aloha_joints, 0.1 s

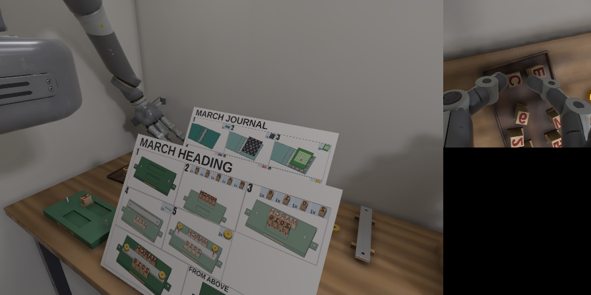R joints -43 77 -11 69 -34 34 158, 670 321 864, 35 -22 -91, -26 -96 13, 26, tips 0 -26 176, 30 125 157, 0 23 178, -30 125 157. Torso joints 979. Base. Camera -3 -373 1265, 78 47 -42, 52 -85 2
[-0.757, 1.342, -0.194, 1.212, -0.601, 0.594, 2.765, 0.17, 0.000, -0.026, 0.176, 0.030, 0.125, 0.157, 0.000, 0.023, 0.178, -0.030, 0.125, 0.157, 0.979, 0.000, 0.000, 0.000]

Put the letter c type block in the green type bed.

[-0.757, 1.344, -0.195, 1.211, -0.600, 0.591, 2.766, 0.17, 0.000, -0.026, 0.176, 0.030, 0.125, 0.156, 0.000, 0.024, 0.178, -0.030, 0.125, 0.157, 0.979, 0.000, 0.000, 0.000]
